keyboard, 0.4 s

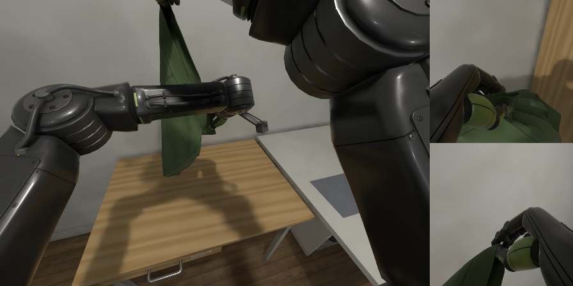R -115 -48 476, 11 67 73, 10 -74 67, 0, tips 16 45 122, 23 54 125, 5 54 124, -12 49 122, -28 51 109. L -23 281 445, -55 82 17, -25 3 -97, 0, tips 17 -46 120, 22 -60 125, 4 -58 123, -12 -57 122, -28 -59 109. Base. Head -6 38. Camera 1452, 0 61 79, 100 0 0

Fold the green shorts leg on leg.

L> thumb 0 -1 0 index 0 1 0 middle 0 1 0 ring 0 1 0 little 0 1 0
